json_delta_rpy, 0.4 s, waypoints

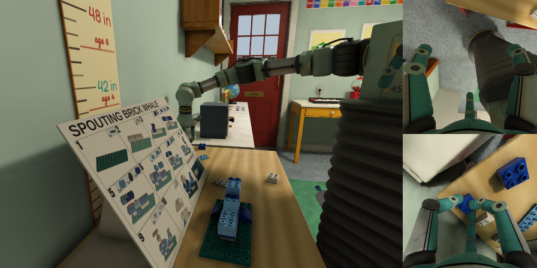R 458 -655 20, 4 -3 -100, 20 98 -2, 18, tips 0 -23 146, 5 3 139, -17 15 146. L 345 114 325, 0 0 -100, 10 -100 0, 142, tips 0 82 147, 71 -41 147, -71 -41 147. Base. Camera 806 230 334, -43 -86 -27, -90 44 0

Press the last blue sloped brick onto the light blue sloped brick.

{"right": {"position": {"x": -1.4, "y": 10.5, "z": 33.5}, "rotation": {"roll": 0.0, "pitch": 0.1, "yaw": 4.5}, "grip": 0.03, "thumb": {"thumb_x": 0.0, "thumb_y": 15.1, "thumb_z": -6.3}, "index": {"index_x": -1.8, "index_y": -0.9, "index_z": -0.8}, "middle": {"middle_x": 11.0, "middle_y": -22.0, "middle_z": -9.0}}, "left": {"position": {"x": -0.1, "y": -0.2, "z": 0.1}, "rotation": {"roll": -0.1, "pitch": 0.0, "yaw": 0.0}}, "base": {"forward": 0.0, "left": 0.1, "turn_left": 0.0}}
